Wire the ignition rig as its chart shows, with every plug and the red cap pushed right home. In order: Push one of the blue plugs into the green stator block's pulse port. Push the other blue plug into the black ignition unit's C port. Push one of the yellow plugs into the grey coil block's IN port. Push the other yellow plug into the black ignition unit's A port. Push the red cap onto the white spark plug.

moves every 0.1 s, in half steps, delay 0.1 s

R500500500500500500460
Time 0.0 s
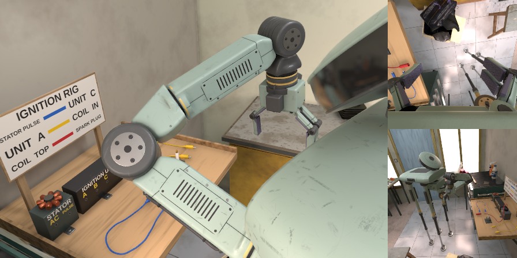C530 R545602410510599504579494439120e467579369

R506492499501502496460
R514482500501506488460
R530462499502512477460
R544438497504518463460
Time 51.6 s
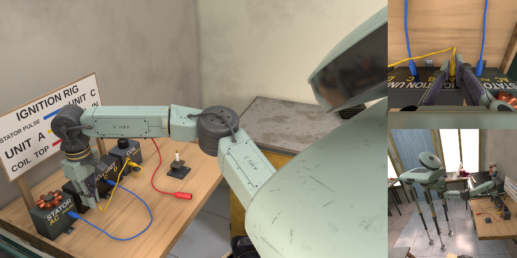C530 R418649421500600500453500412014e508596414

hold
hold
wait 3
R501492498500500500504
R504482498502502501500
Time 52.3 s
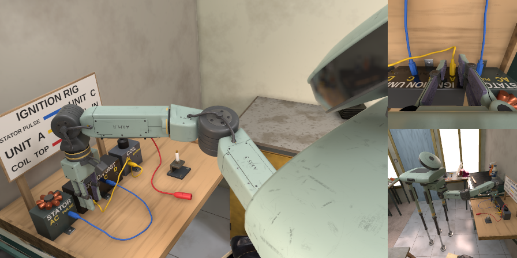C530 R418649421500600500452500412026e508596414

R510472493504506505500
R515466486506514509508
R519468477509526519500
R525476469513536526500
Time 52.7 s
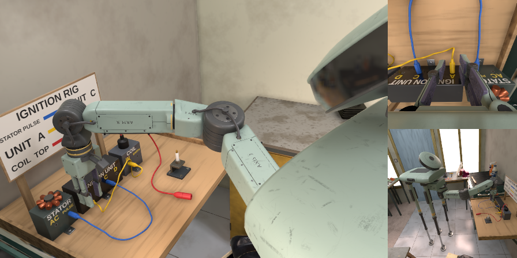C530 R420643420497600503448500415033e512593415

R532486462514546535500
R535496458511552543500e596496514
R539500466504558542500e586522517
R541500480497564539500e578520511
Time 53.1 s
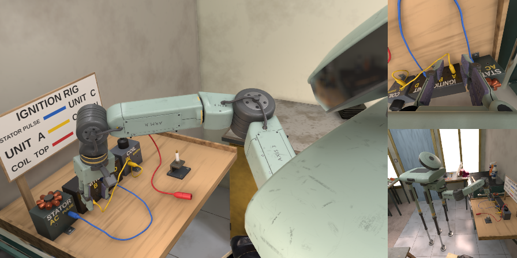C530 R426640412475595518424492435038e530588417

R549500500488570533500e572508502
R558502519483574527500e567506499
R560502536477578523500e561506497
R563502542473580520500e558506495
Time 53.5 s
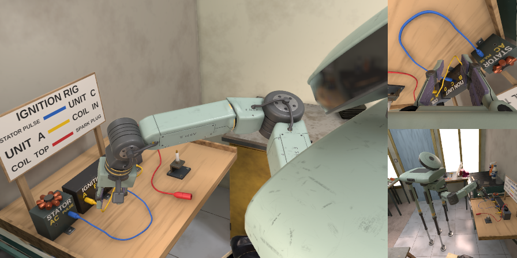C530 R437640411463588529407467481038e546591418

R566502542472584519500
R567502538470582515500
R563502532470580508500
R565502529469582502500
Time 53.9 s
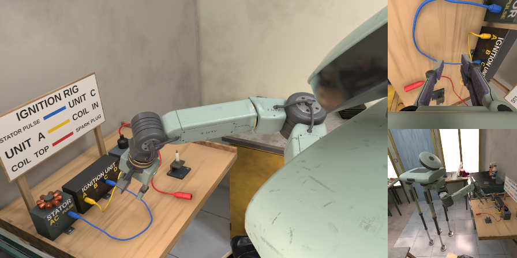C530 R451640420468590531420457542038e559592417

R565502522470582498500
R567502520472584495500
R565502519474584491500
R565502519478582489500
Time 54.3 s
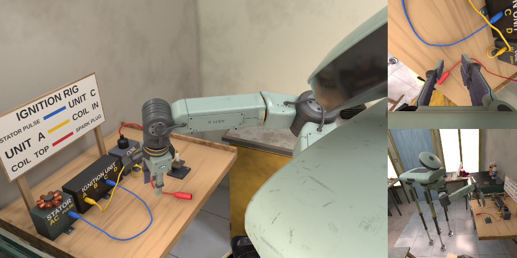C530 R465641425486596524462472588038e563590415

R559502517485574487500
R548500515489564487500
R535500510494548491500
R523500506497528493500
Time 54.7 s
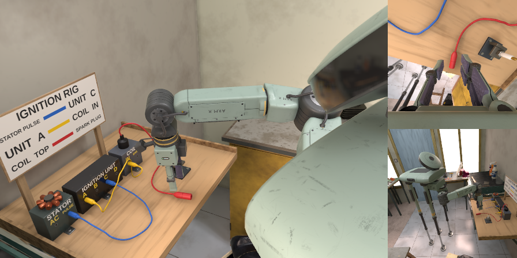C530 R477641429505599514514485598038e565585413

R510502503501514496500
R502502501501504498500
R500500500
hold
